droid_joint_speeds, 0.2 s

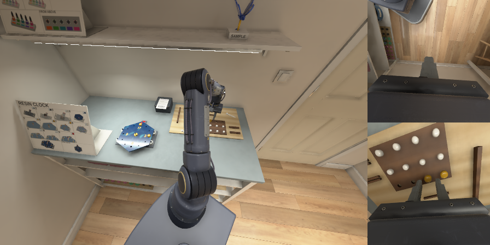R joints 37 34 -51 81 26 57 -17, 219 -666 56, 0 0 -100, 95 32 0, 32. L joints 61 -33 12 120 -6 76 -21, 171 379 252, 1 0 -100, -48 88 0, 0. Torso joints 535. Base. Head -54 49. Camera 17 -65 686, 39 -53 -75, -81 -59 0

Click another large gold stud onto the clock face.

[0.11, 0.13, 0.10, 0.03, 0.09, -0.15, -0.06, 0.71, 0.00, 0.00, 0.00, 0.00, 0.00, 0.00, 0.00, 1.00, 0.000, 0.000, 0.000, 0.00, 0.00, 0.00]
